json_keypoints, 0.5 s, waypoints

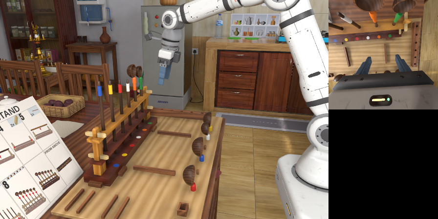R 588 -245 262, 18 -5 -98, -9 -100 4, 70. Base. Camera 393 785 542, 17 -92 -36, -98 -18 -1
{"arm": {"points": [565.7, -238.9, 379.8, 591.8, -200.5, 260.5, 583.8, -289.8, 263.7]}, "base": [0.0, 0.0, 0.000]}

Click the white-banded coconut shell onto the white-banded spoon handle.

{"arm": {"points": [414.0, -234.8, 254.6, 442.8, -199.9, 134.7, 434.8, -289.0, 140.4]}, "base": [0.2, 0.0, 0.000]}
